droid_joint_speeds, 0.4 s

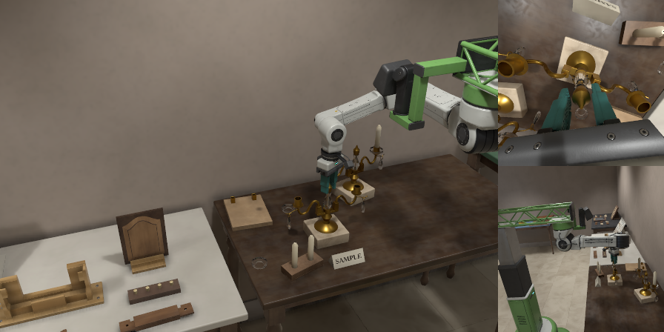R joints 11 89 -105 100 -94 75 -118, 681 284 998, 0 1 -100, -46 89 0, 34. Torso joints 521. Base. Camera -653 1020 1947, 83 -27 -49, -33 -94 -3

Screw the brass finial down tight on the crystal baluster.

[-0.01, 0.03, -0.03, -0.01, 0.05, -0.04, -1.82, 0.64, 0.000, 0.000, 0.000, 0.000]
